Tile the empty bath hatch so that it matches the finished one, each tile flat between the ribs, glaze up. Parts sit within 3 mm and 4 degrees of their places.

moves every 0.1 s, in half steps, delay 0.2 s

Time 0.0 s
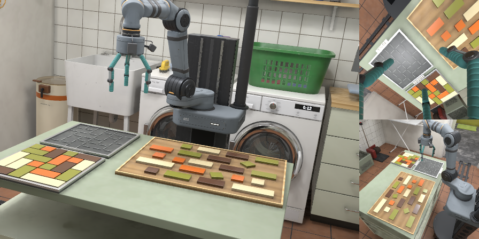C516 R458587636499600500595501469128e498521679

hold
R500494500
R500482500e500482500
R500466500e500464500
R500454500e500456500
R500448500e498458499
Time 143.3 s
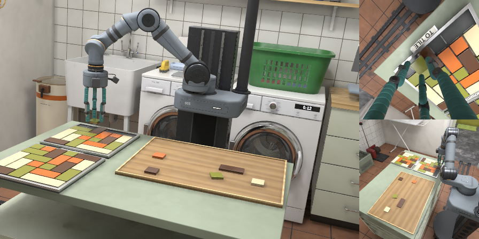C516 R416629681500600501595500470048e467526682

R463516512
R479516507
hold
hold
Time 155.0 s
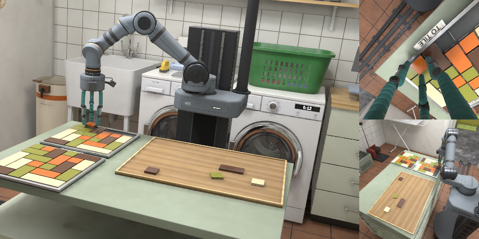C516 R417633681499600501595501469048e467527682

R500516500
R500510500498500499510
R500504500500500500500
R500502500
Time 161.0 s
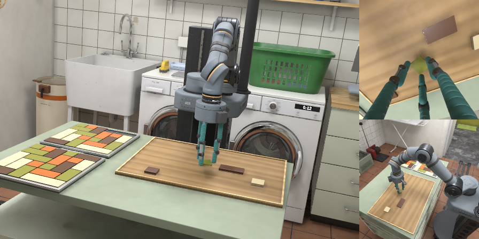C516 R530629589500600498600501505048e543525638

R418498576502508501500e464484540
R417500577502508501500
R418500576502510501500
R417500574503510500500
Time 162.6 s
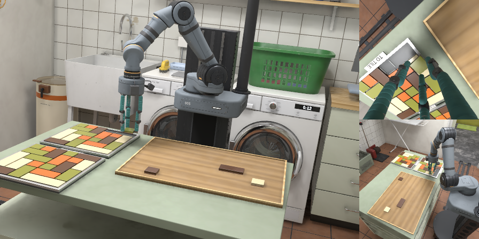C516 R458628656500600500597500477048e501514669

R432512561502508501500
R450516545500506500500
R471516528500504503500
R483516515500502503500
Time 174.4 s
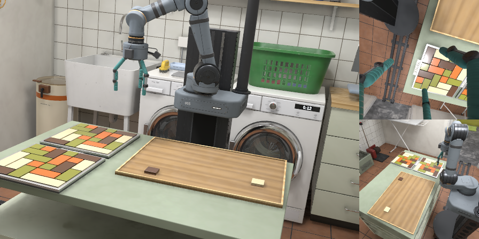C516 R460597681500600501567501426128e515504682

hold
hold
hold
hold
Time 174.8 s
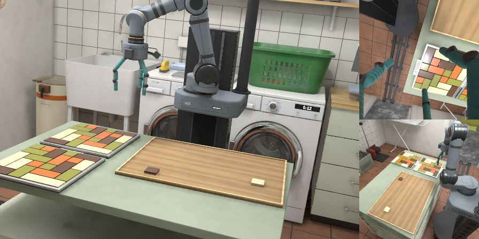C516 R460597681500600502567501426128e515504682

hold
hold
hold
hold
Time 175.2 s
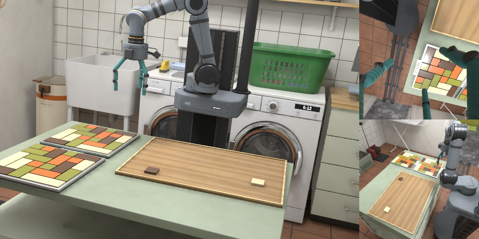C516 R460597681500600502567501426128e515504682

done
